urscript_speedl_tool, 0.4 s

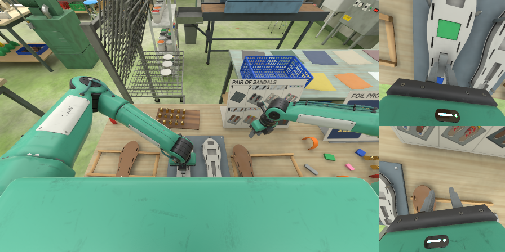R 355 602 336, -1 100 0, 96 1 30, 38. L -30 642 179, 0 100 0, 100 0 0, 19. Base. Head 0 57. Camera 1504, 0 84 55, 100 0 0

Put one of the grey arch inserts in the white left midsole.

speedl(in_tool([0.000, 0.000, 0.000, 0.00, 0.00, 0.00]), a=5) # right
rq_move(167) # right
speedl(in_tool([-0.003, -0.001, 0.007, 0.00, 0.00, 0.00]), a=5) # left
rq_move(220) # left
set_base([0.000, 0.000, 0.000])
set_head([0.00, 0.00])
